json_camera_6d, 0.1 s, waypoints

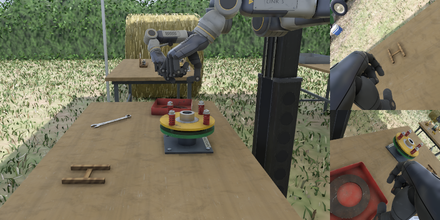R -4 -167 1461, 7 97 23, 40 18 -90, 26, tips 16 18 107, 17 76 107, 6 43 75, -10 40 66, -21 39 59. L 44 -71 786, 0 96 28, 100 -2 6, 17, tips 17 -24 106, 17 -69 108, 7 -44 74, -10 -40 66, -21 -39 59. Base. Camera 424, -1 -96 -28
{"right": {"position": [-0.004, -0.167, 1.461], "rotation": [0.915, -0.152, 0.374, 0.398, 0.185, -0.899], "gripper": 0.026, "thumb": [0.016, 0.018, 0.107], "index": [0.017, 0.076, 0.107], "middle": [0.006, 0.043, 0.075], "ring": [-0.010, 0.040, 0.066], "little": [-0.021, 0.039, 0.059]}, "left": {"position": [0.044, -0.071, 0.786], "rotation": [-0.062, -0.282, 0.957, 0.998, -0.021, 0.058], "gripper": 0.017, "thumb": [0.017, -0.024, 0.106], "index": [0.017, -0.069, 0.108], "middle": [0.007, -0.044, 0.074], "ring": [-0.010, -0.040, 0.066], "little": [-0.021, -0.039, 0.059]}, "base": [0.000, 0.000, 0.000]}

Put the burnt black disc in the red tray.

{"right": {"position": [-0.013, -0.204, 1.432], "rotation": [0.961, -0.113, 0.254, 0.271, 0.190, -0.944], "gripper": 0.026, "thumb": [0.016, 0.018, 0.107], "index": [0.017, 0.076, 0.108], "middle": [0.006, 0.043, 0.075], "ring": [-0.010, 0.040, 0.065], "little": [-0.021, 0.039, 0.060]}, "left": {"position": [0.045, -0.072, 0.786], "rotation": [-0.055, -0.281, 0.958, 0.998, -0.020, 0.051], "gripper": 0.017, "thumb": [0.016, -0.024, 0.106], "index": [0.017, -0.069, 0.108], "middle": [0.007, -0.044, 0.074], "ring": [-0.010, -0.040, 0.066], "little": [-0.021, -0.039, 0.059]}, "base": [0.000, 0.000, 0.000]}
